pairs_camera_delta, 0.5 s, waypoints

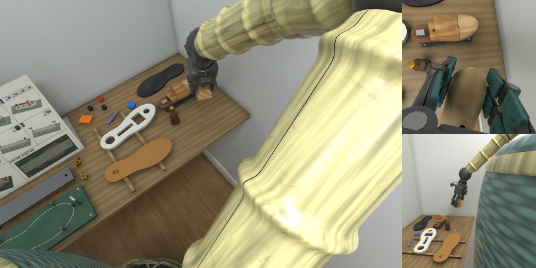R 2 -166 811, -2 21 98, 97 -23 7, 49. Base. Camera 755, -7 -54 -84

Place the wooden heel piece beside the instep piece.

position x=-61 y=-13 z=+8 rotation rx=-2.3 ry=-19.5 rz=-29.1 grip=-15 | base forward=+0 left=+0 turn_left=+0.0
